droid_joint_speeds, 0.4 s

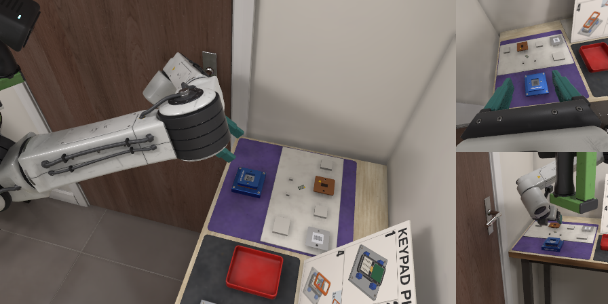R joints 39 106 -107 114 -124 102 128, 824 -66 155, 47 -64 -60, -80 -60 1, 80. Torso joints 358. Base. Camera 423 -547 829, 41 52 -75, 79 -62 0

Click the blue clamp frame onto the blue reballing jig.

done
